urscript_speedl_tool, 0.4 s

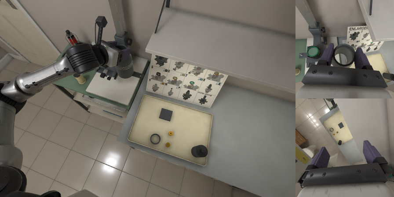R 144 107 308, -12 99 12, 61 -2 79, 94. L -108 419 396, 49 52 71, 82 0 -57, 57. Base. Head 24 66. Camera 818, 0 91 41, 100 0 0

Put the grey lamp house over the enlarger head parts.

speedl(in_tool([0.000, 0.000, 0.000, 0.00, 0.00, 0.00]), a=5) # right
rq_move(0) # right
speedl(in_tool([0.067, -0.231, 0.010, 0.00, 0.00, 0.00]), a=5) # left
rq_move(127) # left
set_base([0.000, 0.000, 0.000])
set_head([0.00, 0.00])
